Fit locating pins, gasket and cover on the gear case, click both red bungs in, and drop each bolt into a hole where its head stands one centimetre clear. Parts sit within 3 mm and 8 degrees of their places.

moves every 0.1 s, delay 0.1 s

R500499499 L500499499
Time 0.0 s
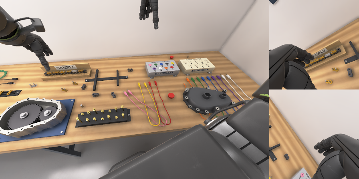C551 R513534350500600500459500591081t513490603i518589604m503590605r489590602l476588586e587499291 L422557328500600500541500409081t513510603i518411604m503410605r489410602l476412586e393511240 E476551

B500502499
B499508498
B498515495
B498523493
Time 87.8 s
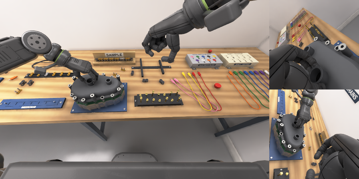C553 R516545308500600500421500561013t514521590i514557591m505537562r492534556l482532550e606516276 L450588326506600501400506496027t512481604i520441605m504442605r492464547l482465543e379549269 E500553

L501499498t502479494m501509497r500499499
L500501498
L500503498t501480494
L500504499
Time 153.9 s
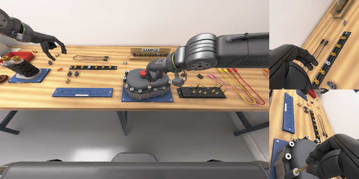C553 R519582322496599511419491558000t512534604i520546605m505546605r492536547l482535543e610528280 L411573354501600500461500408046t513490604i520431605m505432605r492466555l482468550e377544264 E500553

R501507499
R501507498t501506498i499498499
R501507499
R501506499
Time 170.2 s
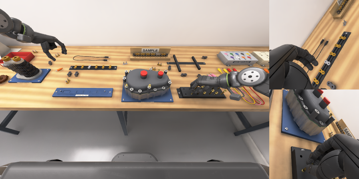C553 R579607326490599507420488559000t514535604i519544605m505549605r492534552l483533547e629555243 L411573354501600500461500408046t513490604i520431605m505432605r492466555l482467550e377545264 E500553

R485465499t499505499i500499500m500495498r500500498l500500498
R476462498r500500498
R464463498r500501498l500501498
R454464497t499506498i500498499m500494497
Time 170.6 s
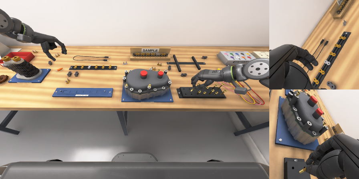C553 R573595326490599507420488559000t513534604i519544605m505549605r492533550l482533545e629553245 L411573354501600500461500408046t513490604i520431605m505432605r492466555l482467550e377545264 E500553

R445467497
R439470496500500500500t498507497m500493497r500501499l500501499e490472535
R434474496t498508497i500498499
R432477496t499509497i499496499m500492497r500501499
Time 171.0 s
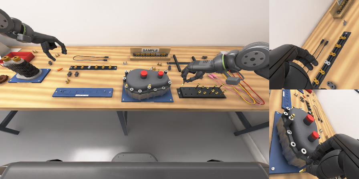C553 R553584325491599507420488559000t513535604i520544604m505549605r492535548l482534543e626544257 L411573354500600500461500408046t513490604i520431605m505432605r492466555l482467550e377545264 E500553

R430482496
R429486496m500492496r499501499
R429491495t498509497e460466550
R431496495e454467548
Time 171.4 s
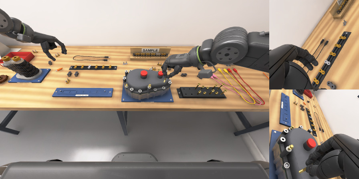C553 R529577324491599507420489559000t513534604i519542605m505548605r491536547l482535543e615531274 L411573354501600500461500408046t513490604i520431605m505432605r492466555l482467550e377545264 E500553

R436503496e452473544
R442510496e453483540
R453517497e459494534
R464522498
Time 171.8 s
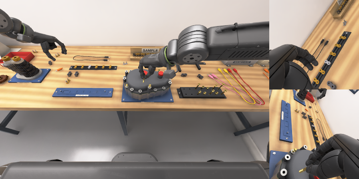C553 R506579323491599507420489559000t512534604i519542604m505548605r491536547l482535543e599524289 L411573354501600500461500408046t513490604i520431605m505432605r492466555l482467550e377545264 E500553

R477522498
R487519498
R495511498
hold
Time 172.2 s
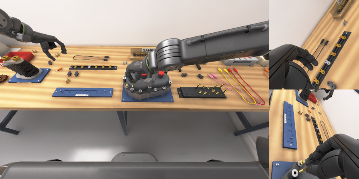C553 R498586323491599507420488559000t512534604i519542604m505548605r491536547l482535543e593526294 L411573354501600500461500408046t513490604i520431605m505432605r492466555l482467550e377544264 E500553

hold
R501500499
hold
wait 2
R502500499
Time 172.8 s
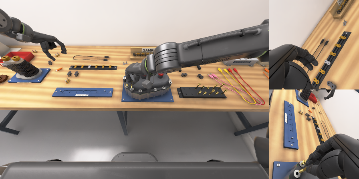C553 R498587323490599507420488559000t512534604i519542604m505548605r491536547l482535543e593526295 L411573354501600500461500408046t513490604i520431605m505432605r492466555l482467550e377544264 E500553

R503500499
hold
hold
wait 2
R501501498499500500500
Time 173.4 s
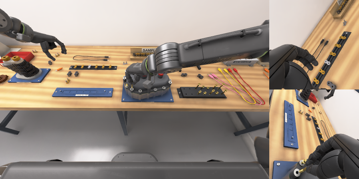C553 R498587323490599507420488559000t512534604i519542604m505548605r491536547l482535543e593527294 L411573354501600500461500408046t513490604i520431605m505432605r492466555l482467550e377544264 E500553

R501502497i499497499m500491496
R501504497
R501506498
R501507499
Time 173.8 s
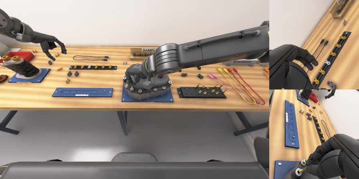C553 R498588322491599506420489559000t512534604i519542605m505548606r491536547l482535543e593527295 L411573354501600500461500408046t513490604i520431605m505432605r492466555l482467550e377544264 E500553

R501507499
R501506499
R501506498t498508497m500492496
R501506498t499507498i500498499m500493497
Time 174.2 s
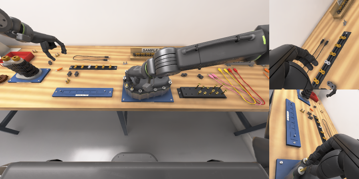C553 R498591322491599506420489559000t512534604i519542605m505548606r491536547l482535543e593529296 L411573354501600500461500408046t513490604i520431605m505432605r492466555l482467550e377544264 E500553

R501506499
R501506499
R501505499
hold
